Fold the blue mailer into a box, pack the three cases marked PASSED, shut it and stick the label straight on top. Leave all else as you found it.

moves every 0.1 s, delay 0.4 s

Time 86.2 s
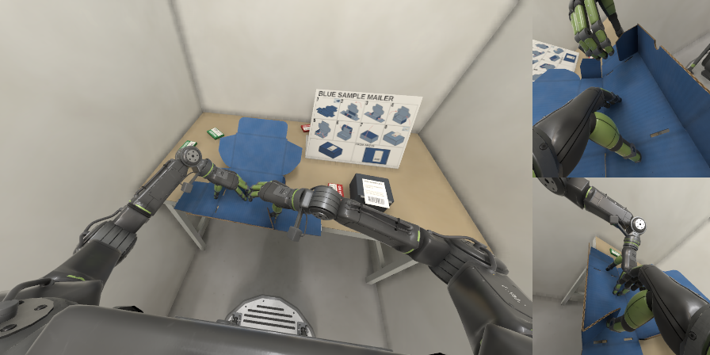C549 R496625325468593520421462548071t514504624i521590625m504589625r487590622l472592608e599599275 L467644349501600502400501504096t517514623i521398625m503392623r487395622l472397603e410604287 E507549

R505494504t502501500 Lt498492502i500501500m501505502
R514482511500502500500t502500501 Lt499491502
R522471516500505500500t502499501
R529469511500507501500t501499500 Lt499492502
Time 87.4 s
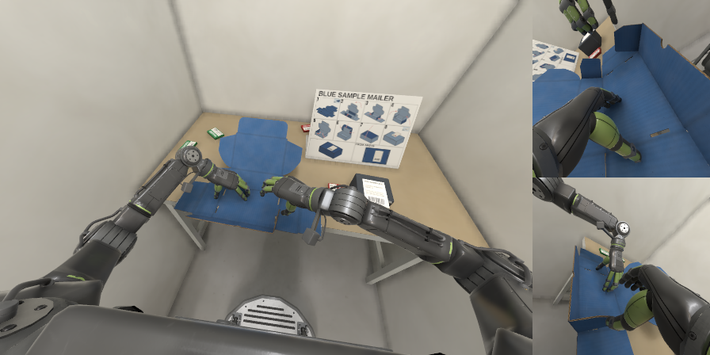C549 R512616323468590528431457558070t516505625i521590625m504589625r487590622l472592608e612596263 L467643349501600502400501504096t517513623i521398625m503392623r487395622l472397603e410604287 E507549

R523539495503508502500
R513536505 Lt499496501
R505527514 Lt499494502i501500500m501504502
R502513521 Lt499490503i500502501m501505502
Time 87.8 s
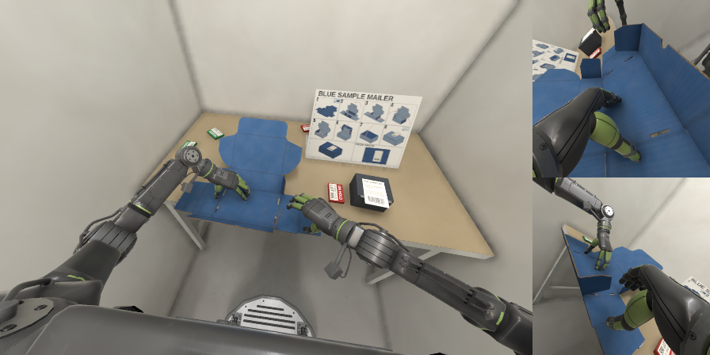C549 R533629315469585542449447568070t515505625i521590625m504589625r487590622l472592608e620600230 L467643349501600502400501504096t516513623i521398625m503392624r487395622l472397603e410604287 E507549

R502500522 Lt499492502i500501500
R500483517498500499500
R497466512496500497500 Lt498491502
R488456509494500496500t497506500e510479537 Li501500500
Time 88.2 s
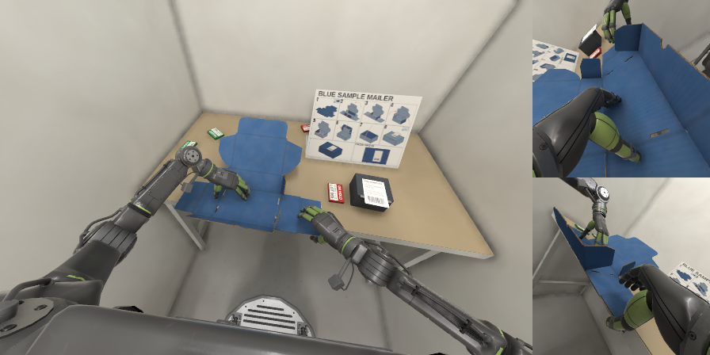C549 R538642318470584546454445570070t515505625i521590625m504589625r487590622l472592608e617605227 L467643349502600502400501504096t516513623i521398625m503392624r487395622l472397603e410604287 E507549

R480452509493500495500t497507500 Lt498493502i501499500
R472454510493500495500t496509501 Lt498494502i501498500m503504502
R464459509493499495500 Lt498495502
R458466510495499496500t496508501
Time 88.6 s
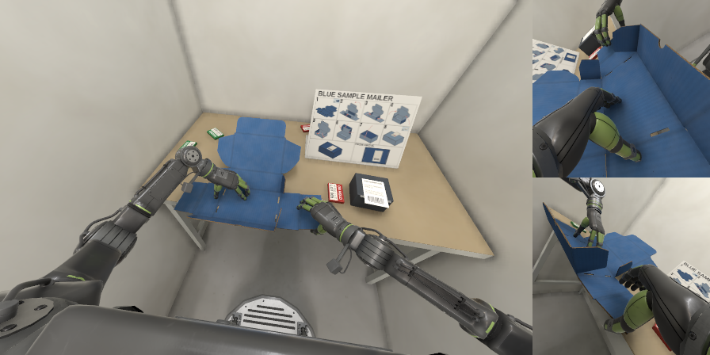C549 R537633323472586542453449572075t517499624i521590625m504589625r487590622l472592608e620599239 L467643349501600502400501503096t517513623i520399626m501393624r487395622l472397603e410604287 E507549

R453473510497499497500 Lt498492502i501500500m503505502
R454481509 Lt498489503i501502501m503506502
R460489508t501502500
R474494505t501501500e476502520 Lt497492502i500501500m502505502
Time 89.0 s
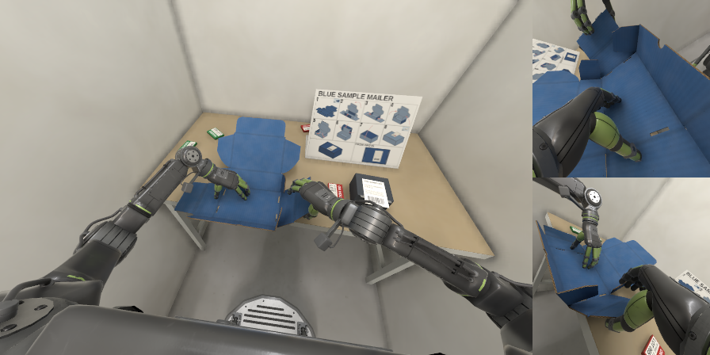C549 R525615327478592534450460577069t514505625i521590625m504589625r487590622l472592608e612599260 L467643349501600502400501503096t518513623i520398625m501392624r487395622l472397603e410604287 E507549

R489498502t502500500 Lt497492502m502506502
Lt497494502i500501500m502505502
Rt503500500
Rt503499500 Lt497494502i501500501
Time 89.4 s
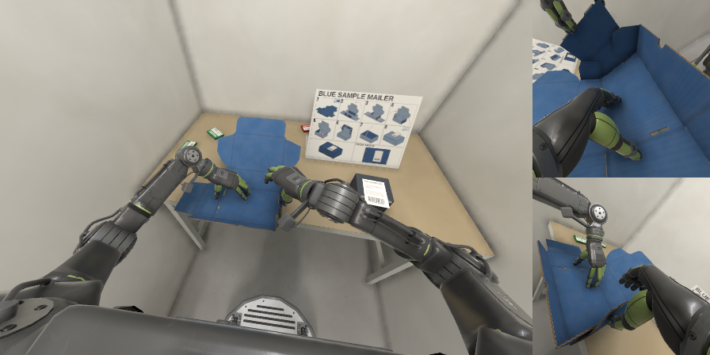C549 R507608330479593532449462577067t512507625i521590625m504589625r487590622l472592608e597602274 L467643349501600502400501503096t518512623i521398625m502392624r487395622l472397603e410604287 E507549

R499500500t503499500 Lt497495501
Rt503499500 L500500500500500500500t497496501i501500500
Rt503499500
Rt503499499
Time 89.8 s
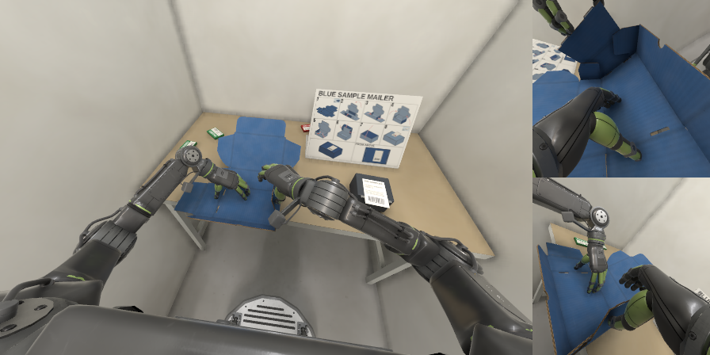C549 R506608330479593532449462577068t513507625i521590625m504589625r487590622l472592608e596602275 L467643349501600502400501504096t518512623i520398625m501392624r487395622l472397603e410604287 E507549

Li500497499
Rt502499500
L500499499500500500500
hold
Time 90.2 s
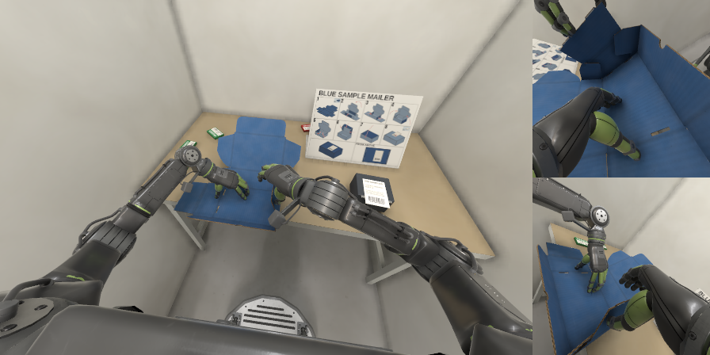C549 R506608330479593532449462577069t515505624i521590625m504589625r487590622l472592608e596602274 L467643349502600502400502503096t517511623i521400626m504395625r487395622l472397603e410604286 E507549

hold
hold
L500499499
Rt501501500
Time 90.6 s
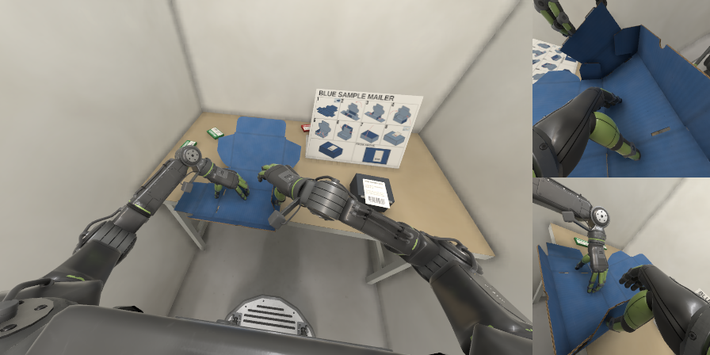C549 R506608330479593532449462577071t516504624i521590625m504589625r487590622l472592608e596602274 L467643349502600502400502503096t516511624i521400626m504396626r487395622l472397603e410604286 E507549

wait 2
R502499498
R511501496t500501501 Lm500500499l500499500
R523504494 L500500499t499500500i500496499m500499500r500499500
R537509492 L500504497499501501500t500502499i500495498m500497499r500498500l500498499
R545514489501500501500t500501500 L498506494498502503500i500495498m500497500
R542519483502500502500 L498492493t500503499i500497499
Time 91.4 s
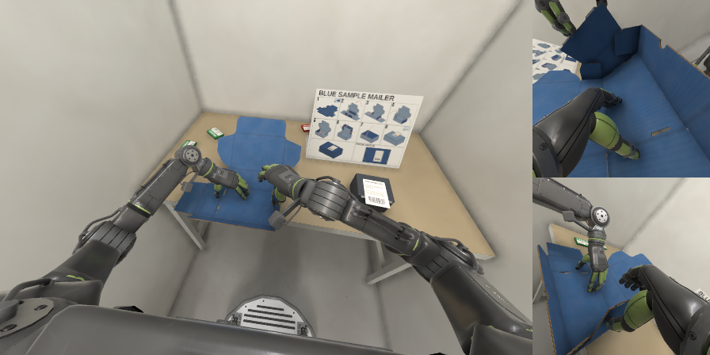C549 R508608329479593532449462577070t516504624i521590625m504589625r487590622l472592608e598602273 L467643349502600502400502503096t516510624i521400626m504397626r487395622l472397603e410604286 E507549

R533521477502500502500 L497473493499502502500m502498501
R512514473501501500500t499500500 L494455496
R490504475498503498500t499499500 L488452496500500500500m501500500
R469494490493505496500 L481462499500495498500t500499500m500501500
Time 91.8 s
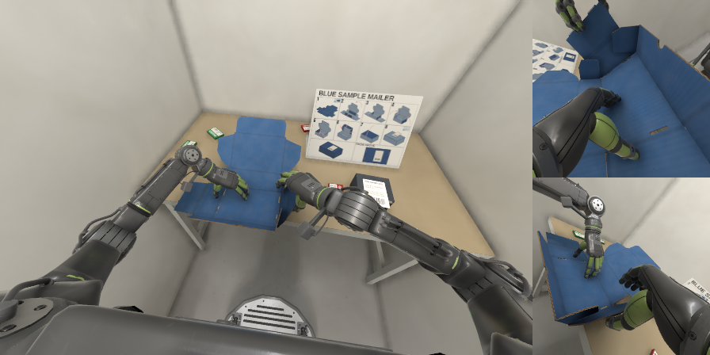C549 R524614325478592533449460577070t516505625i521590625m504589625r487590622l472592608e613599257 L466642347500600500400500505096t515511623i521394624m503393625r487393622l472396602e409603286 E507549

R456489508489506494500e445519559 L475476502500490497500
R454492523487506492500e436508568 L471489504500486496500
R457499531486506491500e437498560 L468496505501484494500
R462506536485506492500e441491549 L468499504501483494500
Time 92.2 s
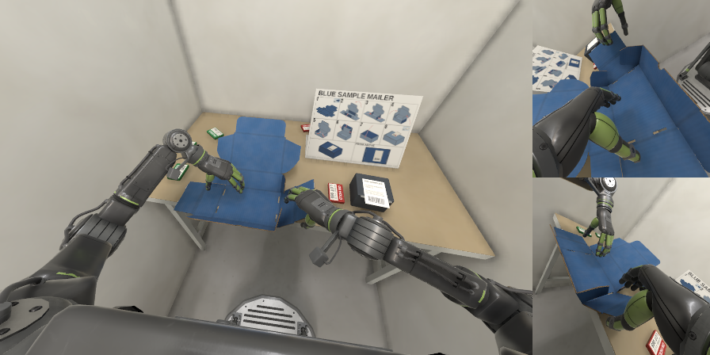C549 R522617316481593531452464580070t515504625i521590625m504589625r487590622l472592608e611603254 L462624347500600501400500503096t515513623i521394624m504393625r487393622l472395602e404598288 E507549

R467511536485505492500 L469498504501482494500
R477523529489504494500 L469498504502482495500
R487534520494502497500 L470498504502483495500
R496541511498501499500 L477499503501486496500
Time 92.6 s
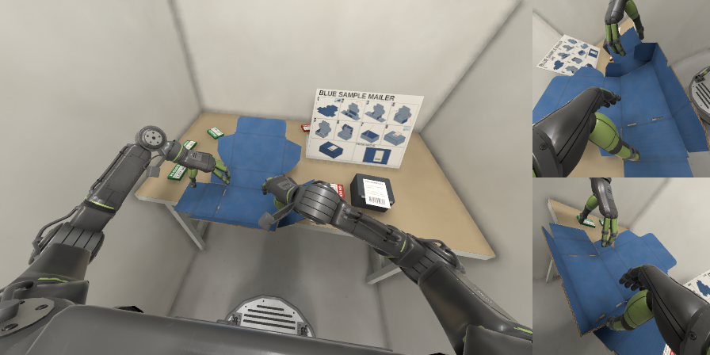C549 R505617328494599511457487589070t515504625i521590625m504589625r487590622l472592608e585604279 L449621348508600503402508480096t515512623i521394624m504394625r487393622l472395602e396596279 E507549

R501541505 L484499502500490497500
R503533501 L492499500500495499500
R503523500
R501517499
